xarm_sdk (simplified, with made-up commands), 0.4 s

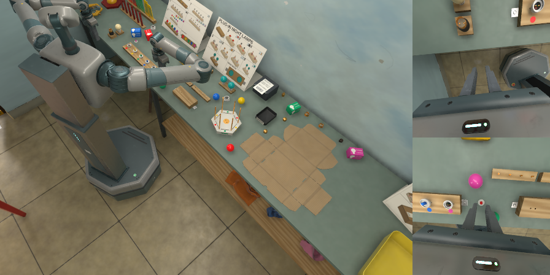R 455 -192 66, 0 0 -100, -41 -91 0, 25. L 501 401 82, 0 0 -100, -29 -96 0, 25. Base. Camera -550 -1046 1364, 46 24 -85, 48 -88 1
right.set_servo_cartesian([454.8, -192.1, 65.5, -180.0, -0.2, -24.5])
right.set_gripper_position(167)
left.set_servo_cartesian([500.8, 401.5, 81.7, 179.8, 0.1, -16.9])
left.set_gripper_position(169)
base.move(0.0, 0.0, 0.0)

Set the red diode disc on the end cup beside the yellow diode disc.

right.set_servo_cartesian([454.1, -192.1, 18.9, -180.0, -0.1, -24.5])
left.set_servo_cartesian([500.8, 401.2, 81.9, 179.9, 0.1, -16.9])
base.move(0.0, 0.1, 0.0)
